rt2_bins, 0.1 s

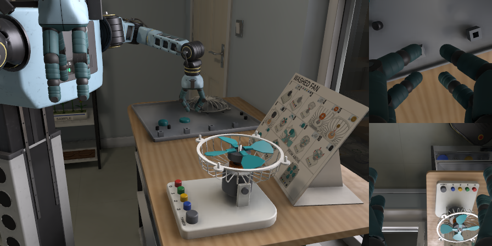R 342 -290 371, 0 0 -100, -57 82 0, 112, tips 19 -66 131, 19 66 131, -19 66 131, -19 -66 131. L 292 452 110, -1 8 -100, 94 34 2, 19, tips 18 17 131, 19 -17 131, -19 -18 131, -19 18 131. Base. Camera 673 -687 483, -32 88 -34, 94 34 1

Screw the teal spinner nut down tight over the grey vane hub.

0 128 128 128 128 128 128 0 128 128 128 128 128 128 128 128 128 128 128 128 109 133 120 125 127 139 212 128 128 128 128 128 128 128 128 128 128 128 128 128 128 128
